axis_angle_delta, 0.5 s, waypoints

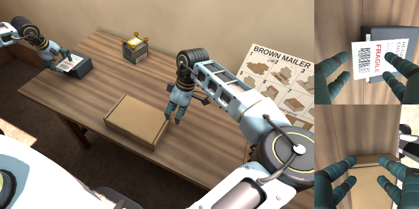R 461 -148 989, -17 1 -99, -98 4 17, 33, tips 19 -23 132, 19 26 131, -19 26 131, -19 -25 131. L 510 450 938, 31 0 -95, 95 0 31, 55, tips 18 36 131, 19 -35 131, -19 -36 131, -19 35 131. Base. Camera 112 -210 1512, 55 22 -81, 43 -90 5

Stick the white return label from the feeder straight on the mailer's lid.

right position: 0.0 0.0 0.0; gripper: 1.1; thumb: 0.0 1.2 0.0; index: 0.0 -1.1 0.0; middle: 0.0 -1.1 0.0; ring: 0.0 1.1 0.0
left position: 2.1 -0.1 -0.6; rotation: -0.19 -0.97 -0.14 0.2; gripper: 5.5; thumb: 0.0 0.0 0.0; index: 0.0 0.0 0.0; middle: 0.0 0.0 0.0; ring: 0.0 0.0 0.0
base: 0.0 0.0 0.0
